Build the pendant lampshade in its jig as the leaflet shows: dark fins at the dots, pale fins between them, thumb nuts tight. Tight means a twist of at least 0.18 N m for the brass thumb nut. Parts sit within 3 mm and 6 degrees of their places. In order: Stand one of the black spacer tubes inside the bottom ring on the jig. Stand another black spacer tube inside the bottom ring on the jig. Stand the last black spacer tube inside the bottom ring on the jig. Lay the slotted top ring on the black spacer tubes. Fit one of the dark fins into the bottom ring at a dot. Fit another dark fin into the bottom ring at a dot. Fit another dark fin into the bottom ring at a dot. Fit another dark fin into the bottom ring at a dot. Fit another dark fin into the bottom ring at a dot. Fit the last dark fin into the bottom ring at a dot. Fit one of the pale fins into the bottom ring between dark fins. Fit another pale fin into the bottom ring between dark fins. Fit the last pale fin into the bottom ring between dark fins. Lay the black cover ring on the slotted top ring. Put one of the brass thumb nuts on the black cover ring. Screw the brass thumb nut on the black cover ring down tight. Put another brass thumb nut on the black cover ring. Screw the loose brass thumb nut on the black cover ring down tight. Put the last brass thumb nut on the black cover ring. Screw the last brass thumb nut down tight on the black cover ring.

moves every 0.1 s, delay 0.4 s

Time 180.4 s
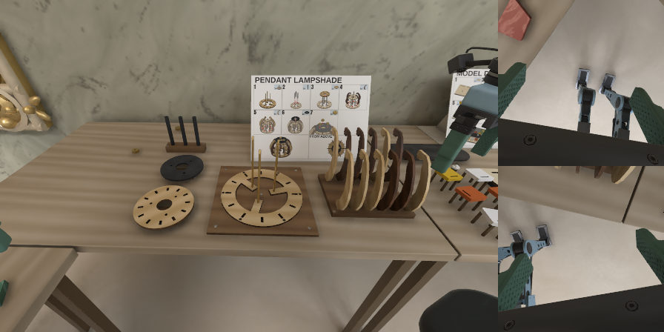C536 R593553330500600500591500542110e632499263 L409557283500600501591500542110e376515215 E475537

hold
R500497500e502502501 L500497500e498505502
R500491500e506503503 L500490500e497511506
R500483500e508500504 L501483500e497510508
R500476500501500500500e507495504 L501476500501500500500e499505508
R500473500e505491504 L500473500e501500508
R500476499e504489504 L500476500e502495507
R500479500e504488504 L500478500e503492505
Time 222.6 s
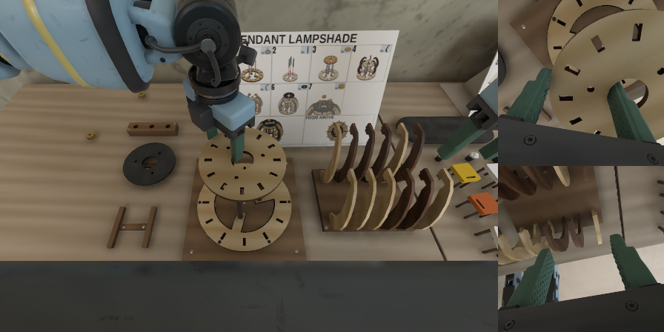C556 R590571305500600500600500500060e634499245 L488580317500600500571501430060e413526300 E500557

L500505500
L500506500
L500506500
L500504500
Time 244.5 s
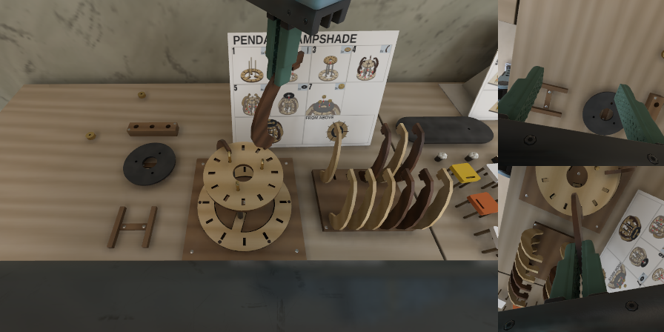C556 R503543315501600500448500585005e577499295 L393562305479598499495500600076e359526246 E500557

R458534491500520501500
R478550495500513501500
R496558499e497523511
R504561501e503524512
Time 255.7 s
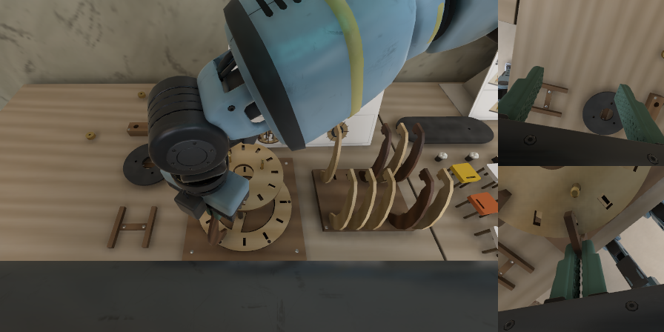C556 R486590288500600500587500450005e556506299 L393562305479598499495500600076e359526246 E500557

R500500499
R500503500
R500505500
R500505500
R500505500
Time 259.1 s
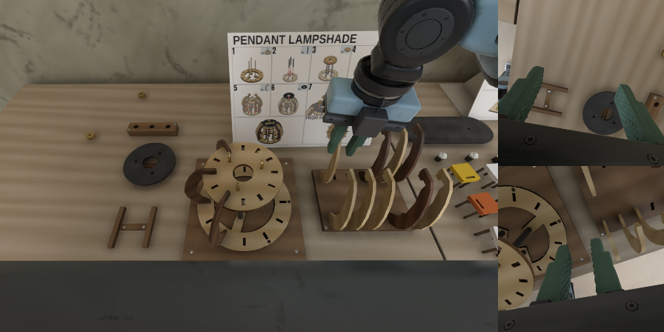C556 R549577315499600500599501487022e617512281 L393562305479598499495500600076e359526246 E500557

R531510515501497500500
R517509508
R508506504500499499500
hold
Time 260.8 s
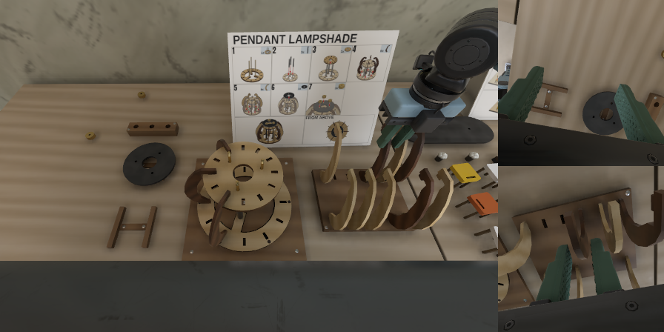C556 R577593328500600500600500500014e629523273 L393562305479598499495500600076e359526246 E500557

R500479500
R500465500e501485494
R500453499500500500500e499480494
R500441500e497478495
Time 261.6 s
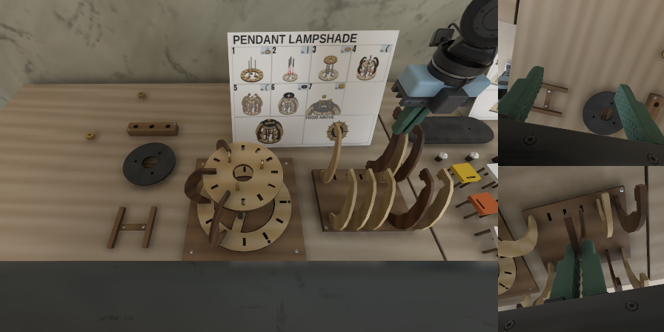C556 R577574327500600500600500500005e629515270 L393562304479598499495500600076e359526246 E500557

R460471473500491499500e487481504
R449490466500488499500e486485507
R446505464499487500500e484488510
R445510463499487501500e480489513
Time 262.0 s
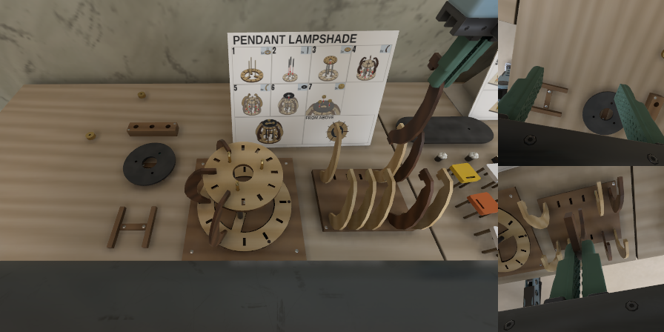C556 R574546326499600500600501503005e625505269 L393562305479598499495500600076e359526246 E500557

R444510462499488501500e475487516
R444510462500488501500e469493523
R444511463500487501500e465496526
R445515464499487501500
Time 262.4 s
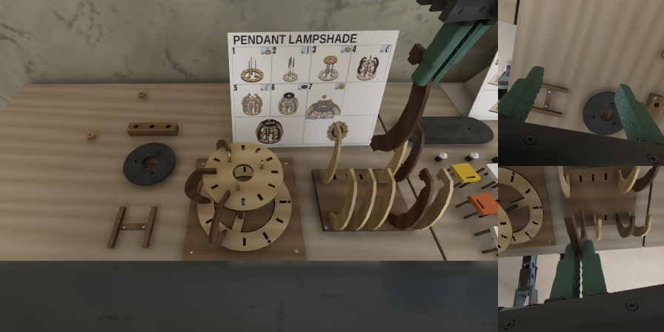C556 R552543311501600500598499521005e617498273 L393562304479598499495500600076e359526246 E500557

R448521467499488501500
R459536476499491501500
R471551486499494500500e468512522
R485559497500497501500e477520519
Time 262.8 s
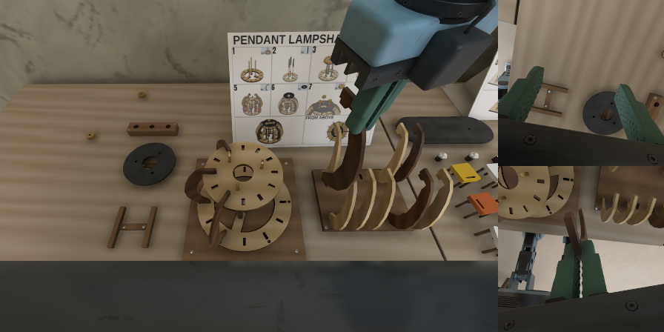C556 R528548294501600501592499539005e601495284 L393562305479598499495500600076e359526246 E500557

R493561503500499501500e486525518
R497556505
R498545505
R497530504
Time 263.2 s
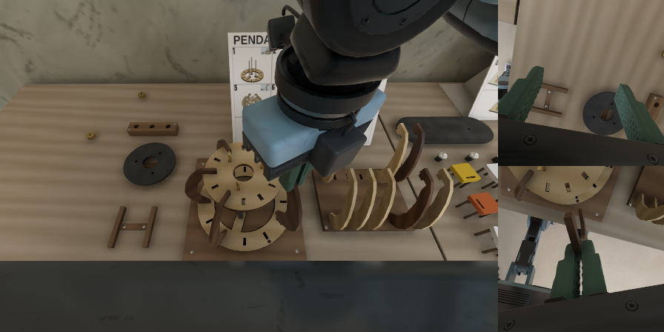C556 R512565285501600500587499550005e587499293 L393562305479598499495500600076e359526246 E500557

R498517504
R499507502
R500502501
hold
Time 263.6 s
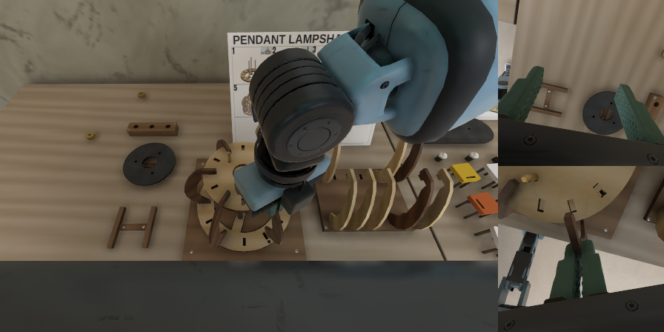C556 R511587287501600500586500550005e582509299 L393562305479598499495500600076e359526246 E500557

hold
hold
R500500500
R500501500500499500500
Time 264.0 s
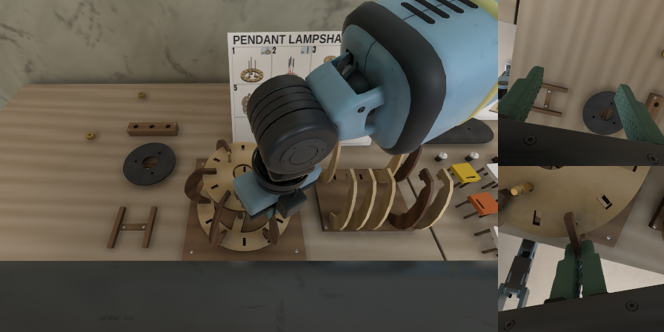C556 R510590288500600500586500550005e582510299 L393562305479598499495500600076e359526246 E500557

R500503500
R499505500
R499506500
R500506500
R501505500
R500505500
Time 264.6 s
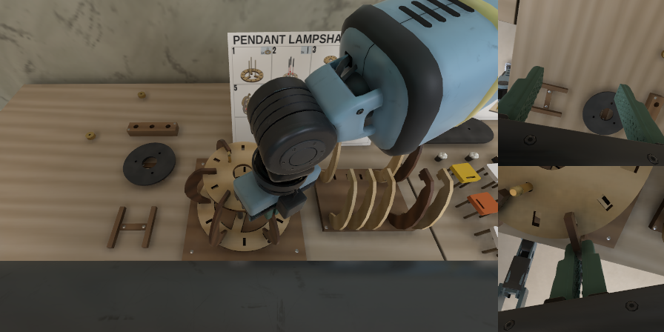C556 R510592288500600500586500551005e581511300 L393562305479598499495500600076e359526246 E500557

R500503500
R500500500
hold
hold
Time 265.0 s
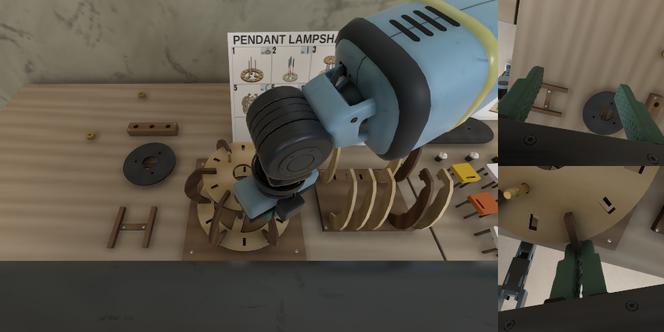C556 R510594288500600500586500551005e581513300 L393562305479598499495500600076e359526246 E500557

hold
hold
hold
R500500500500500500514
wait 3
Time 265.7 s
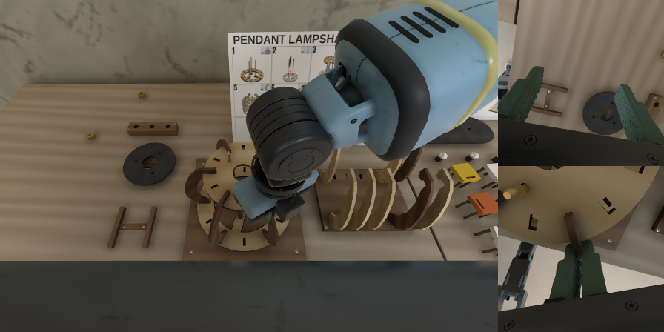C556 R510594288500600500586500551005e581512300 L393562305479598499495500600076e359526246 E500557

hold
R500494500
R500485500
R502472500
R505462501500501500503
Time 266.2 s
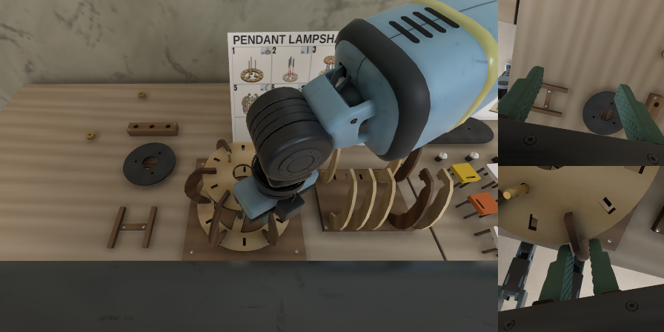C556 R510594288500600500586500551019e581512300 L393562305479598499495500600076e359526246 E500557

R522468503500505500500
R544482505500509500500e549492478
R557493507500512500500e559500472
R561498508500513500500e561508467
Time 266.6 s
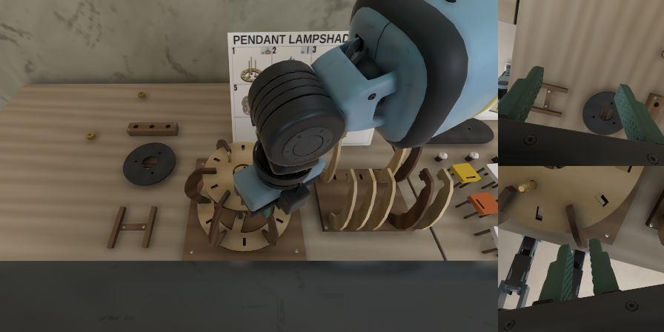C556 R511582288500600500586500550021e585507297 L393562305479598499495500600076e359526246 E500557

R561500508500513500500e560513462
R560500507500513500500e554516458
R562501507500513499500e550520454
R562501508500513499500e545522451
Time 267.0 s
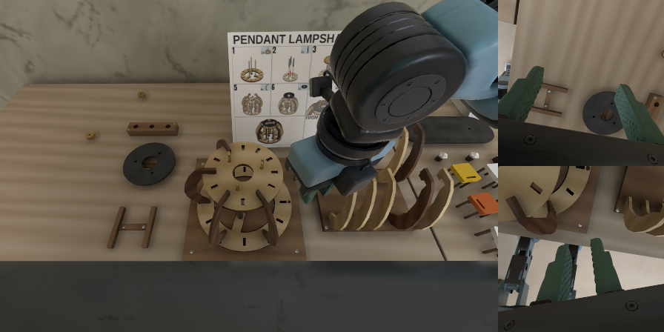C556 R534577291500600500594500535022e609507285 L393562304479598499495500600076e359526246 E500557

R560501508500513499500e536524453
R559501508500512499500e529523454
R551507507500509499500
R539511505500506499500
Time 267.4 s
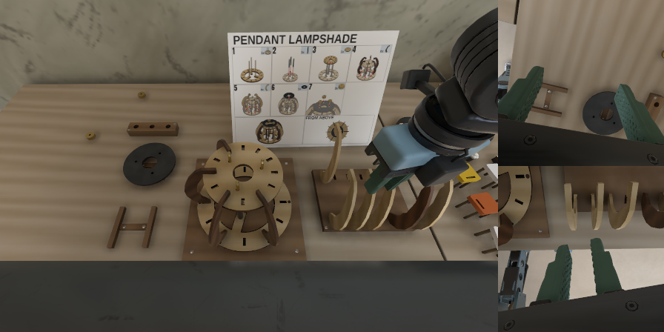C556 R560577294499600500599501516022e632515265 L393562304479598499495500600076e359526246 E500557

R526511504
R515508503
R507504502
hold
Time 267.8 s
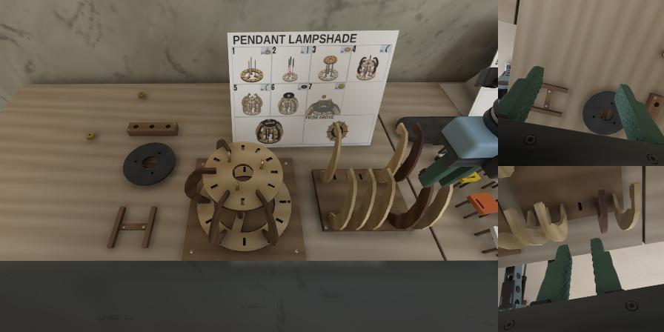C556 R582580297499600500600501502022e642525248 L393562305479598499495500600076e359526246 E500557

R500500500
hold
hold
R499506500500501500500
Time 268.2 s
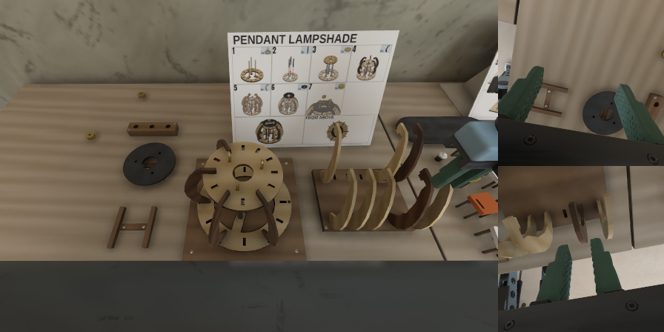C556 R587582298500600500600500502022e643528245 L393562305479598499495500600076e359526246 E500557

R499513500
R499519499
R500522499
R500518500
R500512500500501500478
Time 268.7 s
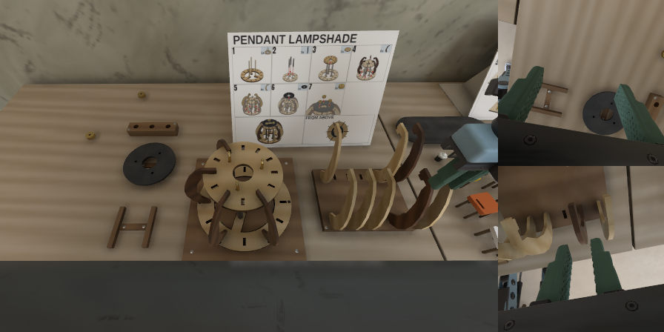C556 R586585298500600500600500501022e643528246 L393562305479598499495500600076e359526246 E500557

R500506500
hold
hold
R500499500
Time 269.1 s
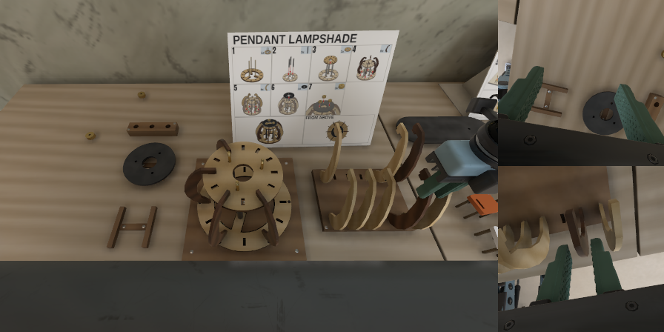C556 R586593298500600500600500500020e643530246 L393562305479598499495500600076e359526246 E500557

R500492500
R500482500
R500468500
R500455500e499486498
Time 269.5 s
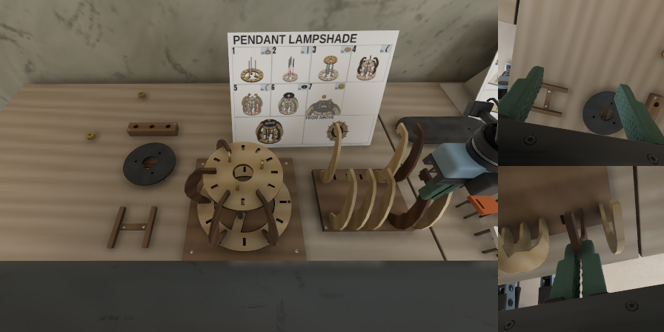C556 R586593297500600500600500500005e643530246 L393562305479598499495500600076e359526246 E500557

R500444500e497482501
R500436501e496483505
R499434501499498500500
R495435501500496500500
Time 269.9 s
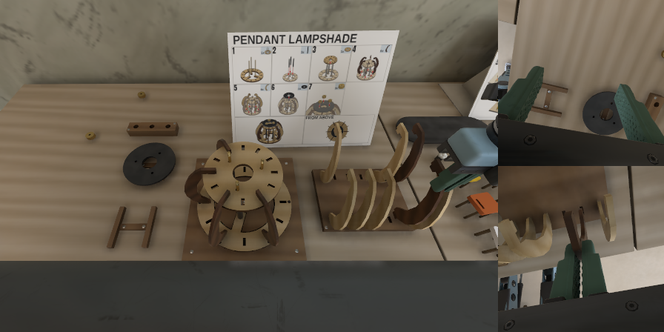C556 R586580297500600500600500500005e643527245 L393562305479598499495500600076e359526246 E500557

R478449504500483499500
R457468508500468499500
R442489512499458500500e470471541
R436504513500452500500e465477544
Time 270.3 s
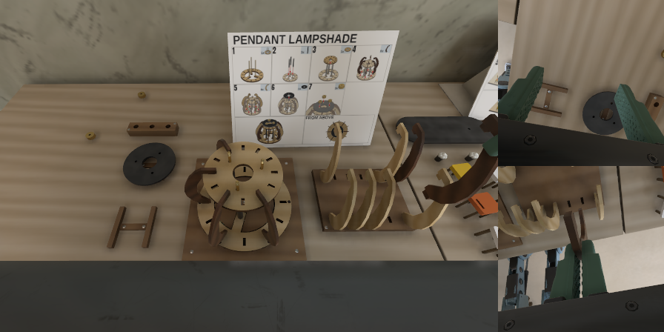C556 R585551298500600501600500503005e641518248 L393562305479598499495500600076e359526246 E500557

R435511513500451500500e461486547
R435513513500451501500e457491546
R436517513500452501500e455496543
R438521512501454501500e453503541
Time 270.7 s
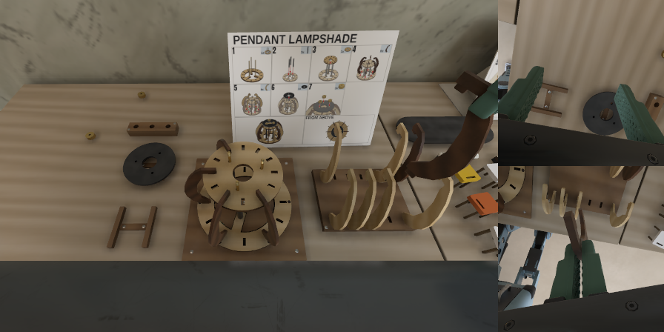C556 R563543302501600500581499558005e628506266 L393562305479598499495500600076e359526246 E500557

R450534509501464501500e462513534
R466549506500477501500e475523526
R481559503500489501500e486528519
R490563501e493529514
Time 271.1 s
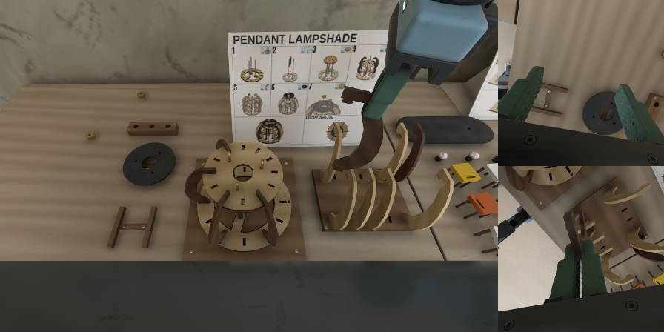C556 R534550307501600500521500598005e607504285 L393562305479598499495500600076e359526246 E500557

R494557500501500500500e494526512
R495548500e493523509
R495533500e495515506
R496519500500500500500e496509504
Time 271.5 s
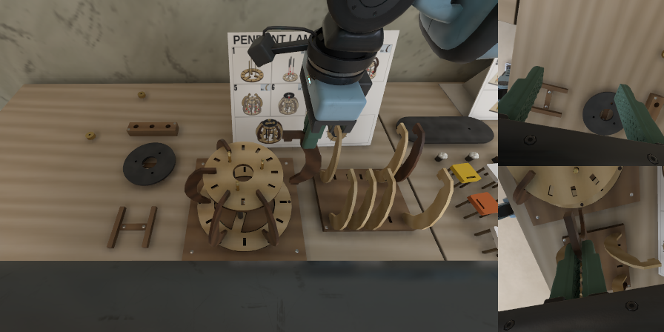C556 R524574309500600500500500600005e599515294 L393562305479598499495500600076e359526246 E500557

R498508500
hold
hold
hold
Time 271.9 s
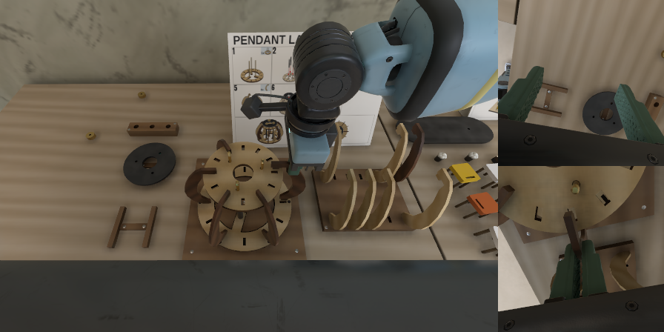C556 R522590309501600501500499600005e597522298 L393562305479598499495500600076e359526246 E500557

R500500500
hold
R501501500
R501503500499499500500
R500504500
R500505500500500500500
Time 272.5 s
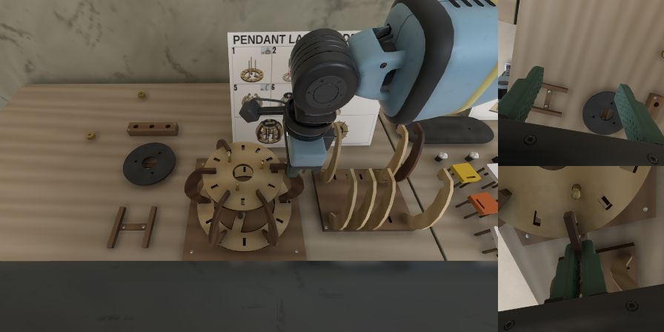C556 R522590309501600501500500600005e596522298 L393562304479598499495500600076e359526246 E500557

R500505500
R500505500
R500505500
hold
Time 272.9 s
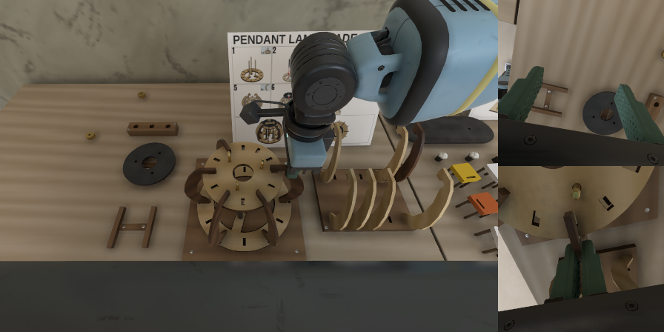C556 R522592309501600500499500600005e596523298 L393562304479598499495500600076e359526246 E500557

R500501500
hold
hold
R500501500500500500514
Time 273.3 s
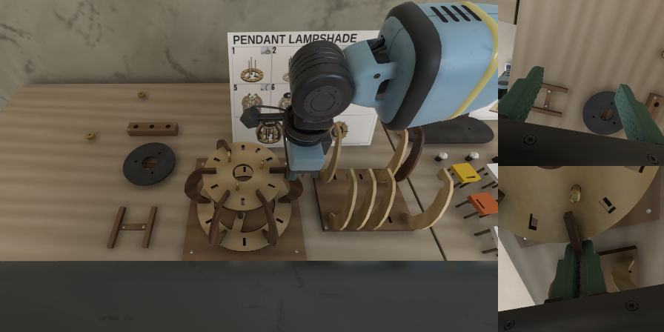C556 R522594309501600500499500600005e596524298 L393562304479598499495500600076e359526246 E500557

hold
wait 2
R500497500
R500489500
R501479500
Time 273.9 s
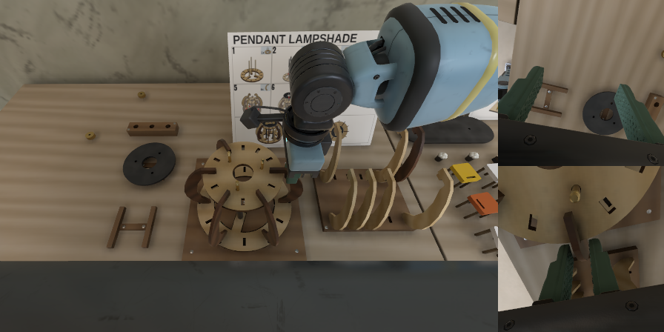C556 R522594309501600500499500600019e596525298 L393562304479598499495500600076e359526246 E500557

R501467501500501500500
R510464503500507500503e511481491
R531474508500521500500e527486482
R550487512500533500500e540494475
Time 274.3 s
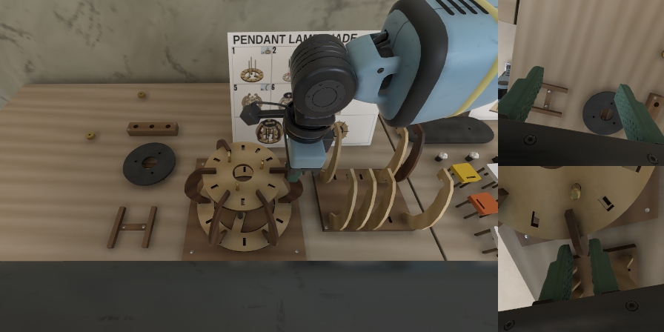C556 R522589309501600500499500600019e597522297 L393562304479598499495500600076e359526246 E500557

R558496514500538500500e543500471
R559498516500539500500
R558500515500539500500
R559499516500540500500
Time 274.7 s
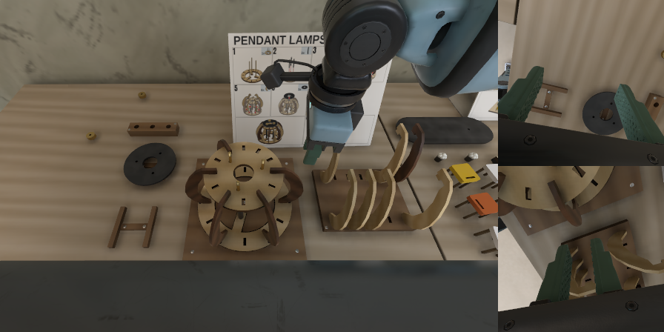C556 R534578312501600500528500596022e608517290 L393563305480598499495500600076e359526246 E500557

R559500515500540500500e528507470
R559501515500539500500e523505472
R558501515500538499500e519506475
R553503514500532499500e515506479
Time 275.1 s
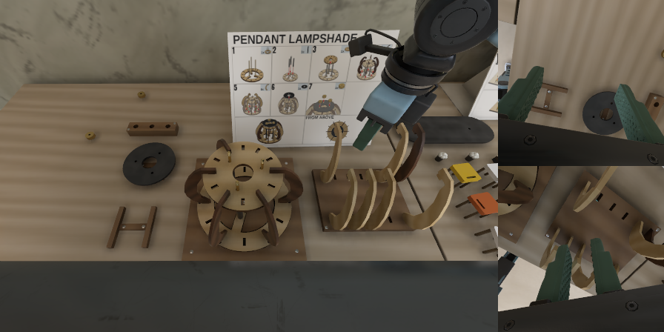C556 R560577319500600500578500563022e625520276 L393562304479598499495500600076e359526246 E500557

R542508511500521500500
R530511508500511500500
R518510505
R509506503
